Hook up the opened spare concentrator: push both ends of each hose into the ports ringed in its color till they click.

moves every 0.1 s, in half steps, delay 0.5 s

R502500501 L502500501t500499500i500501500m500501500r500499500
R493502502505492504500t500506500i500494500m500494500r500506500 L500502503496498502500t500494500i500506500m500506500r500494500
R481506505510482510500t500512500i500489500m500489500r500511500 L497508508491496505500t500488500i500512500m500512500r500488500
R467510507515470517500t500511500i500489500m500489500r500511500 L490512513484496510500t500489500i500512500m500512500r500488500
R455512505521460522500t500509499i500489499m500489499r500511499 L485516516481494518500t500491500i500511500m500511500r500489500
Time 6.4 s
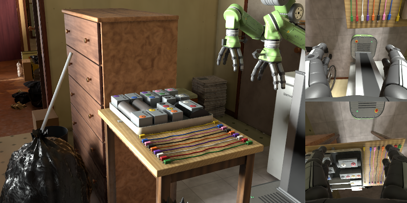C518 R597589664500600500537500407126t518426647i518574647m482574647r482426647e658554702 L623592597500600500463500593126t518574647i518426647m482426647r482574647e694556610

R445514505527452524500t500506500i500489500m500489500r500511500 L481518521480492522500t500494500i500511500m500511500r500489500
R440514501530448526500t500505500i500489500m500489500r500511500 L478520521482490526500t500495500i500511500m500511500r500489500
R439512500530448526500t500506500i500488500m500488500r500512500 L474520520482490529500t500495500i500511500m500511500r500489500
R442510500531452525500t500507500i500489500m500489500r500511500e492532491 L472522519485490532500t500493500i500511500m500511500r500489500e512526497
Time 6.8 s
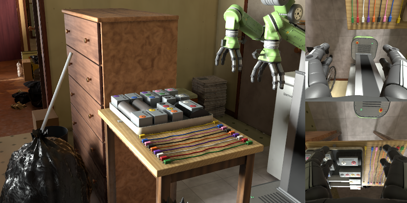C518 R594590665495600504544506411115t518435647i518565647m482565647r482435647e658554702 L622593598498600496461503592114t518565647i518435647m482435647r482565647e695557610

R446510498533454523500t500508500i500489500m500489500r500511500 L474524517488492531500t500492500i500511500m500511500r500489500
R450512499532456520500t500508500i500488500m500488500r500512500 L476526514492492529500t500492500i500511500m500511500r500489500
R452514500532458520500t500508500i500488500m500488500r500512500 L473528512492492529500t500491500i500512500m500512500r500488500
R450518499535456520500t500509500i500488500m500488500r500512500 L470534509492492532500t500491500i500512500m500512500r500488500
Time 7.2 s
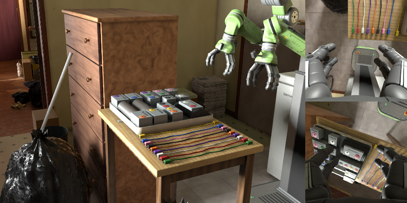C518 R582592666475595518568530434094t518443647i518553647m482553647r482447647e655559699 L617597601483597481455509589093t518557647i518448647m482448647r482552647e698567609

R449520500540454521500t500509500i500488500m500488500r500512500 L465538508493494535500t500491500i500512500m500512500r500488500
R449522500541454522500t500511500i500488500m500488500r500512500 L465540506493496535500t500490500i500512500m500512500r500487500
R452524500541454519500t500512500i500487500m500487500r500513500 L466542504496498535500t500488500i500513500m500513500r500487500
R456522498539456518500t500512500i500488500m500488500r500512500 L469542504497500533500t500488500i500511500m500511500r500489500
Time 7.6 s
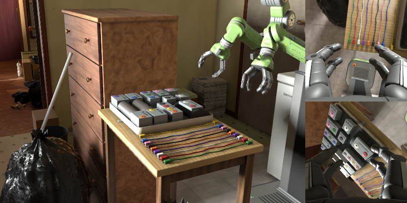C518 R570595666455585527579552467071t518453647i518539647m482539647r482461647e653564698 L611602604465589472448506585071t518548647i518461647m482461647r482539647e703573608

R461522497539456518500t500512500i500494500m500494500r500506500 L472542503498500532500t500487500i500506500m500506500r500494500
R462522496539458518500t500513500i500495500m500495500r500505500 L473540502498502532500t500487500i500504500m500504500r500496500
R465524496539458518500t500504500i500497499m500497499r500503499 L476540501501506531500t500495499i500508498m500508498r500492498
R466522491539456518500t500508497i500485495m500485495r500515495 L479538504501510531500t500488495i500520492m500520492r500480492
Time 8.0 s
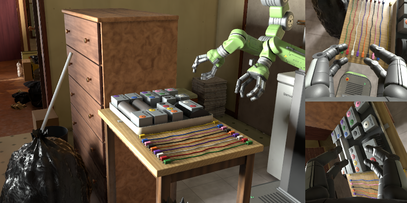C518 R558599666434569531574567509045t518464647i518525647m482525647r482475647e654569698 L603610605447577465444498583045t518536647i518474647m482474647r482525647e707578606

R470522489539456518500t500503500i500499500m500499500r500501500 L481534508504512531500t500498499i500501499m500501499r500499499
R473522486539456518500t500505498i500495498m500495498r500505498 L484534510505514529500t500492498i500506497m500506497r500494497
R475522483539456518500t500511497i500489495m500489495r500511495 L487530513507518526500t500502502i500489504m500491503r500509503
R478520480538456517500t500499501i500503501m500503501r500497501 L492528517508520522500t500501502
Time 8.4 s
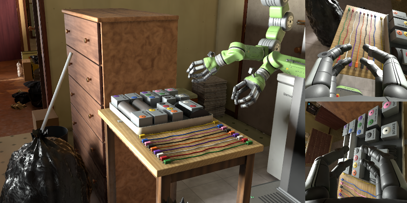C518 R549603665419552526558566548021t518480647i518516647m482516647r482484647e656572701 L596618606431563465446487583021t518520647i518483647m482483647r482517647e711581604

R481516475536456518500t500499502i500507503m500507503r500493503 L495524522510522520500
R484514472535456520500 L499520527512526520500
R485512468535454520500t500499501 L504516534513528516500
R486510466535454520500r500498500 L507514539514530511500
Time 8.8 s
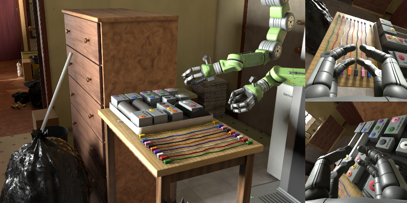C518 R542607661407536511531554579009t518485645i518510645m482510645r482490645e659575703 L591624608416548473457474587005t518513645i518492644m482492644r482508644e716583603

R491506470530462516500i500501500m500501500 L508512535512526507500
R496504479521474512500 L509504525509518505500
R498500486514482508500 L506502518506512502500
R499498489511484509500 L506502515504512501500
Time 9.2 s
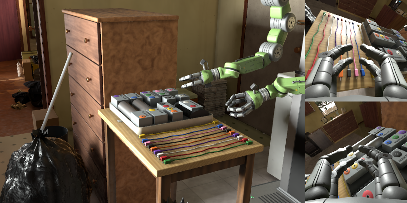C518 R538610655403523490498533594012t518485647i518513647m482514647r482486647e661577704 L590629613407537491476463590015t518516647i518484647m482485646r482515646e719583604

R497498488509484507500e500510500 L506500515504512501500e471438511
R497500488511484506500 L506496515506510502500
R497500488512484507500 L503494515506510502500
R496504482520478510500 L508500522507516498500
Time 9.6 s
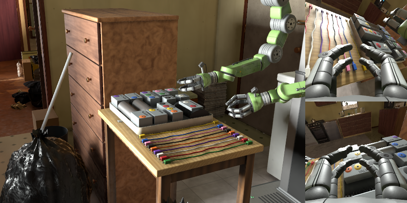C518 R536611649406517471473513595014t518485647i518515647m482515647r482485646e660579703 L591630620406533508492455589015t518516647i518484647m482484646r482515646e721581606

R495500473526470515500 L515498532508522496500
R496500469531462519500 L522500537511528493500
R495502468535458520500 L524500537510530490500
R495502471540456521500 L527498534508530483500
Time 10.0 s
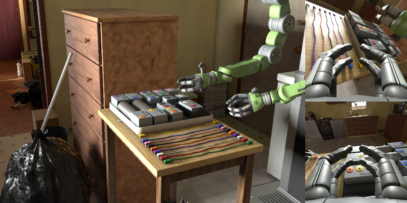C518 R535611646409515462462504592014t518485647i518515647m482515647r482485646e660581702 L592631623406531515498452588016t518516647i518484647m482484646r482515646e717572607

R497504472541454522500 L526498531505528481500e481466508
R499506479542456521500 L526498525505526478500e498486509
R499508482544456519500 L528500519501524476500e509502507
R500510487542458518500 L529500512498520473500e511504506
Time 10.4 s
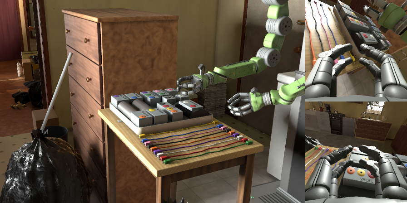C518 R535611640417513445444482580014t518485647i518515647m482515647r482485646e657584701 L595631630411533532510446584016t518516647i518484647m482484646r482515646e712563609

R501510493540460517500 L528502507495518473500e506502505
R504514498543460513500 L529500502492516471500e505504504
R504514501547460514500 L530500498490514467500e502502501
R505516507546460513500 L528500497488512467500e498500499
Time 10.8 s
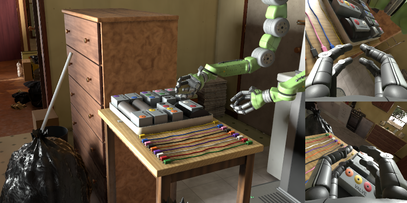C518 R534613634435521427428452550014t518485647i518515647m482515647r482485646e649584699 L601631636424543549518441579016t518516647i518484647m482484646r482515646e709557611

R507514508544462512500 L527498495488510470500e494498498
R508514509547462512500 L527498495486508469500e492496497
R510512510549462513500 L526496493483506466500e488498496
R510512513548462510500e476488491 L523492493482504468500e485500493
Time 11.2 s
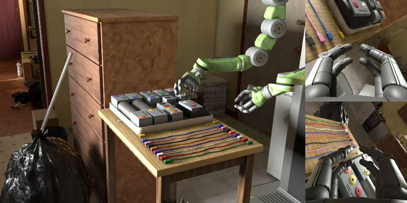C518 R535616632454538420426434511014t518485647i518515647m482515647r482485646e640583698 L607632638441558556516441579016t518516647i518484647m482484646r482515646e711558612

R510510513547464509500 L525492494481504470500e483502492
R509502512547464509500 L525490497478504470500e481502492
R511500511548462510500 L522484497478504470500e475502490
R513498510548464510500 L520484500477502471500e473502492
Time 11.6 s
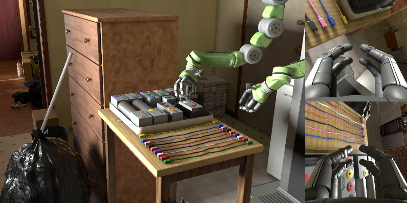C518 R536620634470560426435430470014t518485647i518515647m482515647r482485646e632579696 L613632636460575553509446584016t518516647i518484647m482484646r482515646e710557612

R512494507547466509500 L520482503476502476500e472502493
R513488506547466509500e486488482 L521478506473502479500e471498495
R513482506548464510500e485486468 L521474506470502479500e468500498
R512476504550464511500 L521468506468502480500e464500500
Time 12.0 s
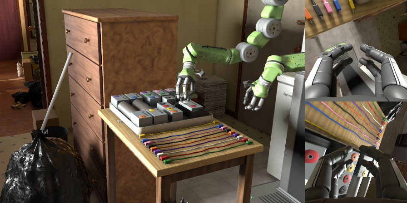C518 R538622637482580443453442433014t518485647i518515647m482515647r482485646e625576693 L619631635479588542500458591016t518516647i518484647m482484646r482515646e708558610

R510468503549464513500 L517464508467502484500e465496503
R509470502540470511500 L514468508471502488500e471494505
R507474501529480508500e498492483 L511474506479502494500e478494505
R504484501516490505500 L506484502488500496500e488500503
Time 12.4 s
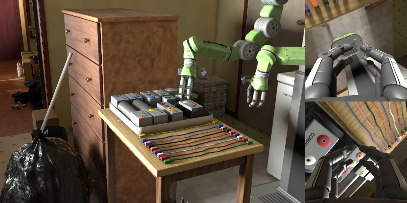C518 R541622640487594468477466409014t518485647i518515647m482515647r482485646e621573688 L623627635495597525496475597016t518516647i518484647m482484646r482515646e703558608

L504494501e493502502
Le496502502
hold
hold
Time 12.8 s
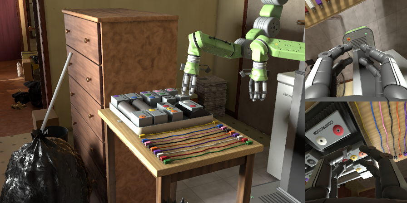C518 R542616641483598495500495400014t518485647i518515647m482515647r482485646e620570681 L626621635505600504496497600016t518516647i518484647m482484646r482515646e697557609

hold
hold
R504498501
L503498502
hold
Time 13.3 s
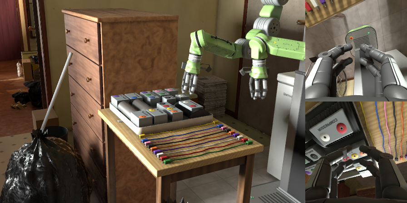C518 R542615641482598499503500400014t518485647i518515647m482515647r482485646e619570680 L627620635506600500496500600016t518516647i518484647m482484646r482515646e695557609

hold
L503500500
B502499503
B509496513
B520491528
B532486545
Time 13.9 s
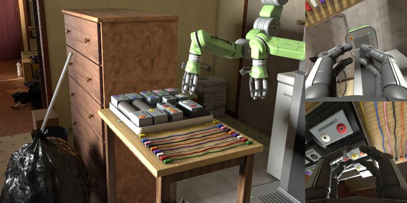C518 R543615641482598499503500400014t518485647i518515647m482515647r482485646e620570680 L627619636506600500496500600016t518516647i518484647m482484646r482515646e695557609

R493506499501500498500 B542482559
B550480568
B553478573
B552479572
R504498498 B548481568
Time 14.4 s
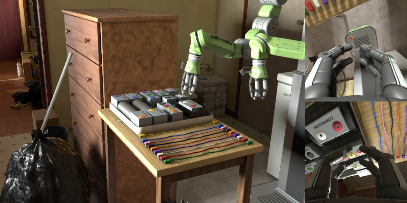C518 R541614636481598498507499400014t518485647i518515647m482515647r482485646e615570677 L625619633506600500492500600016t518516647i518484647m482484646r482515646e693557609

B541484557
B531487544
B519492527
hold
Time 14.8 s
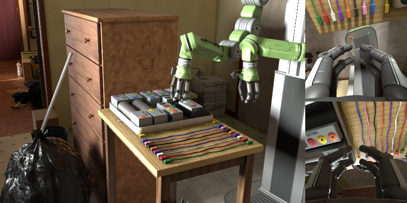C518 R526615608482598495525500403014t518485647i518515647m482515647r482485646e593570662 L610620621506600501474500597016t518516647i518484647m482484646r482515646e683557610

hold
hold
hold
hold
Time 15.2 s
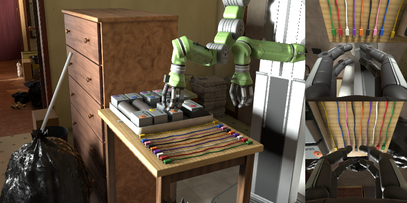C518 R519616580484598493541500409014t518485647i518515647m482515647r482485646e576570645 L599620606506600503458500591016t518516647i518484647m482484646r482515646e674557608

hold
hold
hold
hold
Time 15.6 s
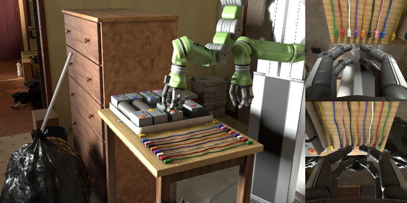C518 R520615577483598492542500409014t518485647i518515647m482515647r482485646e575570643 L599619605506600502456500590016t518516647i518484647m482484646r482515646e673557608

hold
R497498500 L502518501503500492500
R489500494501500498500e494494495 L498542499509500482500e454516497
R479502491 L494568495515500471500
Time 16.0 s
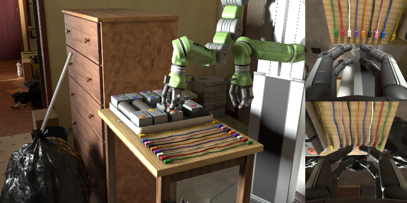C518 R519615577484598492542500409014t518485647i518515647m482515647r482485646e574570642 L599620605506600503456500590016t518516647i518484647m482484646r482515646e672557608

R476502489501500496500 L491584495517500465500
R477500490 L492586497518500461500
R483500492501500498500 L494576498517500462500
L496554499515500471500
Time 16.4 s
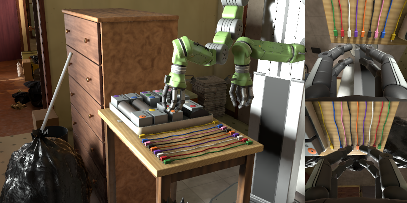C518 R519615577483598492542500409014t518485647i518515647m482515647r482485646e574570642 L599621605507600503456500590016t518516647i518484647m482484646r482515646e671557608

R500498500 L498532499510500480500
L500514500506500489500
L502504501
hold
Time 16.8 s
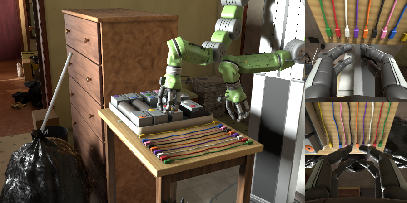C518 R515616575486599493542500409014t518485647i518515647m482515647r482485646e571567639 L598637604531594515456500590016t518516647i518484647m482484646r482515646e653561605

hold
L498512496503502492500
L496524492507502485500
L495526493506502487500
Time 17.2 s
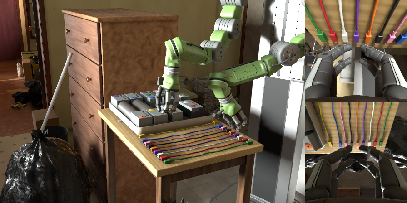C518 R513616574486599494542500409014t518485647i518515647m482515647r482485646e570566638 L598645604547586523456500590016t518516647i518484647m482484646r482515646e639562602

L498520496
L503510492
L510502487
L515500481
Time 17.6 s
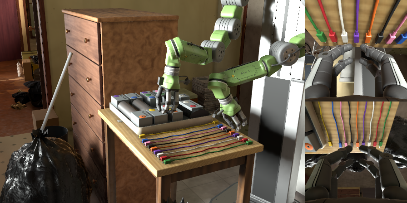C518 R513616574486599494542500409014t518485647i518515647m482515647r482485646e570566638 L598646604548585523457500590016t518516647i518484647m482484646r482515646e637562602

L516500477500500500500
L513500474
L511500476i500498501
L509492489499504502500e511504499
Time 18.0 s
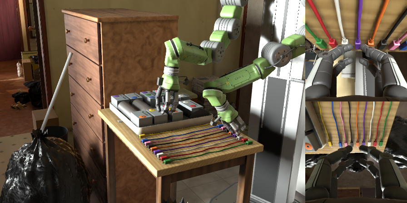C518 R513616574486599494542500409014t518485647i518515647m482515647r482485646e570566638 L597650602554581525458500591014t518516647i518485646m482484646r482515646e630562600

L506484499498510503500i500497501e515504507
L504478511497522508500i500499500
L503478515497532510500
L503486512497526508500
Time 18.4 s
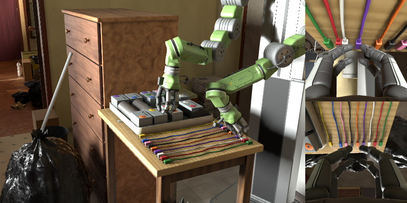C518 R513616574486599494542500409014t518485647i518515647m482515647r482485646e570566638 L599650598553581525458500591014t518516647i518485646m482484646r482515646e632563599

hold
hold
hold
L502498501
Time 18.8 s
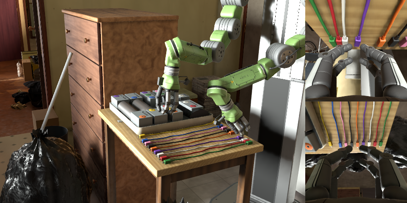C518 R513616574486599494542500409014t518485647i518515647m482515647r482485646e570566638 L600647597553582520464500593016t518516647i518483647m482484646r482515646e636563600

hold
L502504501502500497500
L500516497503498490500
L498522496503498490500
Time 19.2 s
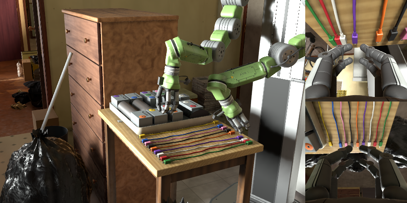C518 R513616574486599494542500409014t518485647i518515647m482515647r482485646e570566638 L600646598552584513475501597016t518516647i518484647m482484646r482515646e638563602

L498526499501498493500
L500524503
L502518504501500498500
L502510504
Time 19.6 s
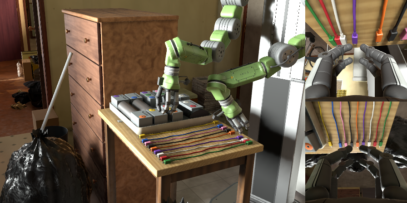C518 R513616574486599494542500409014t518485647i518515647m482515647r482485646e570566638 L600646598553584513475500597016t518516647i518484647m482484646r482515646e637563602

hold
hold
hold
L504500501t500497500i500503500m500502500r500498500
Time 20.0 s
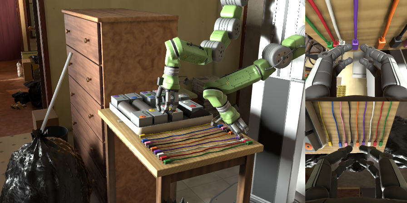C518 R513616574486599494542500409014t518485647i518515647m482515647r482485646e570566638 L600651598558580515474501597016t518516647i518484647m482484646r482515646e631564601

R502500501 Lt500495500i500505500m500504500r500496500
R503502500 L506500502t500495500
L506500502t500499500i500501500m500504500r500496500
R503500500 Lt500493497i500510496m500507497r500493497
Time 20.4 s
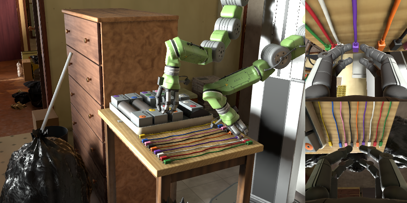C518 R513616574486599494542500409014t518485647i518515647m482515647r482485646e570566638 L600652598558580515474500597016t518515647i518484647m482484646r482515646e630565601

R503502500 L506496502499500502500t500487493i500519491m500516492r500484492
R504508498 L504478501497498513500t500483491i500524488m500519489r500480489
R507514495 L504452501493496525500t500489495i500516493m500509496r500491496
R509522489 L506430502489494537500t500491496i500515494m500506497r500494497e610496518
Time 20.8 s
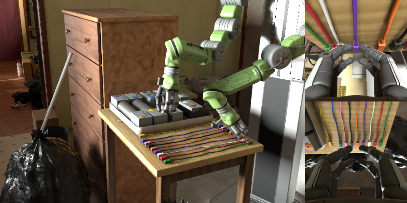C518 R513616574486599494542500409014t518485647i518515647m482515647r482485646e570566638 L600652598558580516474500597011t518513647i518485647m482487646r482513646e631565601

R511532486499502502500 L512418504487494543500t500489495i500518492m500509496r500491496e625498522
R512542484 L515412504484492549500t500487494i500521490m500512494r500488494e632494523
R512546481498502503500 L513410506484490553500t500485493i500523489m500515493r500485493e631486521
R511558476498502503500e504504495 L512408507482490555500t500483492i500525487m500517491r500483491e630492519
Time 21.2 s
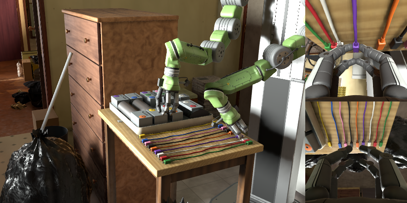C518 R513617574486599494542500409014t518485647i518515647m482515647r482485646e570566638 L600651598555582515474500596008t518511646i518487646m482494643r482505643e634565601

R513570474498502503500e502500484 L509410507481490554500e624498514
R512574479499502502500 L508428506485492542500
R510568485499502502500 L505456504490496525500
R508548493e499496492 L502480501e520510500
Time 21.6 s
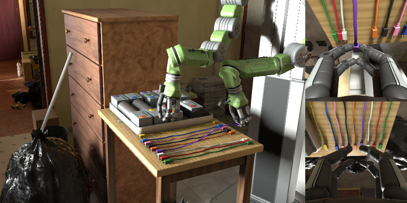C518 R515624571486599494542500409014t518485647i518515647m482515647r482485646e570567637 L601636599528596508469500595008t518511646i518487646m482494643r482506643e659564606

R503524500 L500494500498500503500
Lt500486493i500521490m500513493r500487493
Lt500491496i500514494m500505497r500495497
Lt500493497i500511496m500503499r500497499
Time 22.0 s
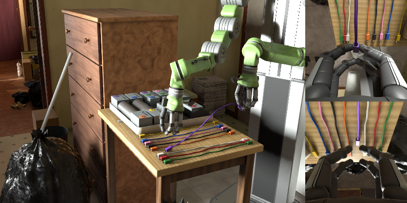C518 R517637566484599493540500408014t518485647i518515647m482515647r482485646e570567634 L602619600492600497463500593008t518511646i518487646m482495643r482505643e684562609

hold
hold
R500496500 Lr500496498
hold
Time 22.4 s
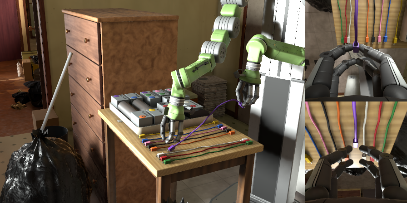C518 R518644565484598493540500408014t518485647i518515647m482515647r482485646e570566632 L602616599487599495462500593008t518511646i518487646m482494643r482505643e687564609

hold
hold
R505510504500504500500
R506522505500506500500
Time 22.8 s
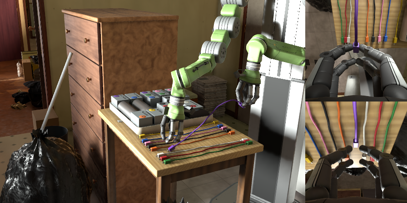C518 R518644565484598493540500408014t518485647i518515647m482515647r482485646e570566632 L602616599487599495462500593009t518512646i518487646m482493644r482506644e687564609

R508528506500506500500
R509524505
R511522506500502500500
R509516505
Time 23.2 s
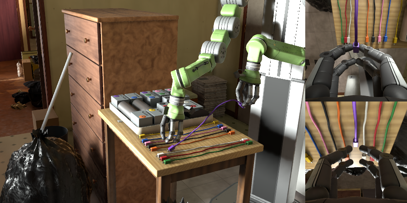C518 R518644565484598493540500408014t518485647i518515647m482515647r482485646e570566632 L602616599487599495462500593009t518512646i518487646m482493644r482506644e687564609

R505508504
hold
hold
hold
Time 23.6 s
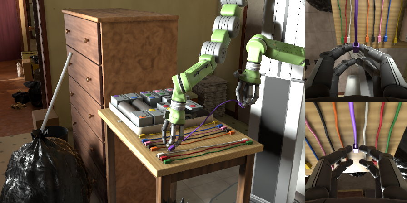C518 R519649566484598494536500407014t518485647i518515647m482515647r482485646e570566632 L602616599487599495462500593009t518512646i518487646m482493644r482506644e687564609

R502498501t500506500i500495500m500495500r500505500
hold
Rt500506500i500495500m500495500
Rt500506500i500494500m500494500r500505500
Rt500501499i500499499m500494500r500505500
Rr500505500
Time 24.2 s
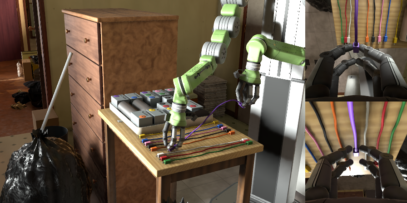C518 R520651566484598494536500407014t518485647i518515647m482515647r482485646e571567632 L602616599487599495462500593009t518512646i518487646m482493644r482506644e687564609

Rm500494500r500505500
Rm500493499r500506499
Rr500507499
Rt500503499i500496499m500493497r500506497
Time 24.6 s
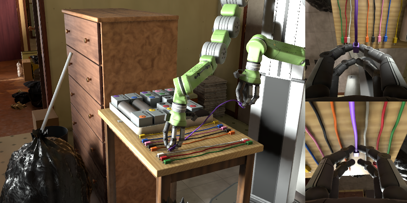C518 R520651566484598494536500407005t518490648i518512648m482510647r482490647e571567632 L602616599487599495462500593009t518512646i518487646m482493644r482506644e687564609

Rt500507497i500489496m500487493r500513494
Rt500509496i500487494m500485491r500515492
R501486506498502499500m500485492 L500508503501500498500
R499466512501504496500i500488495 L500526503502502494500
